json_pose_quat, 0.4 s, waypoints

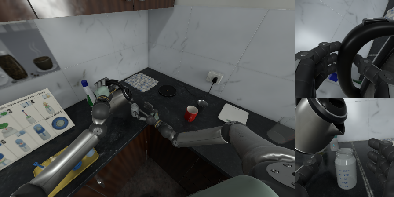R 653 -132 115, 86 49 12, 49 -87 0, 79, tips 0 -49 145, 23 48 147, 0 48 147, -23 48 147. L 739 52 306, 99 -12 -4, -9 -48 -87, 24, tips 0 23 145, 23 -14 146, 0 -19 146, -23 -19 146. Base. Head -17 42. Camera 137 -25 692, 71 -22 -67, -29 -96 0
{"right": {"position": [0.653, -0.132, 0.115], "rotation": [0.191, -0.641, -0.168, -0.725], "gripper": 0.079, "thumb": [0.000, -0.049, 0.145], "index": [0.023, 0.048, 0.147], "middle": [0.000, 0.048, 0.147], "ring": [-0.023, 0.048, 0.147]}, "left": {"position": [0.739, 0.052, 0.306], "rotation": [0.315, -0.599, 0.401, -0.617], "gripper": 0.024, "thumb": [0.000, 0.023, 0.145], "index": [0.023, -0.014, 0.146], "middle": [0.000, -0.019, 0.146], "ring": [-0.023, -0.019, 0.146]}, "base": [0.000, 0.000, 0.000], "head": [-0.295, 0.734]}

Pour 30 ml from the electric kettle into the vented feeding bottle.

{"right": {"position": [0.653, -0.131, 0.116], "rotation": [0.190, -0.644, -0.169, -0.722], "gripper": 0.080, "thumb": [0.000, -0.050, 0.145], "ring": [-0.023, 0.047, 0.147]}, "left": {"position": [0.738, 0.052, 0.309], "rotation": [0.312, -0.600, 0.398, -0.620], "gripper": 0.010, "thumb": [0.000, -0.012, 0.127], "index": [0.023, -0.004, 0.141], "middle": [0.000, 0.000, 0.139], "ring": [-0.023, 0.001, 0.138]}, "head": [-0.293, 0.733]}
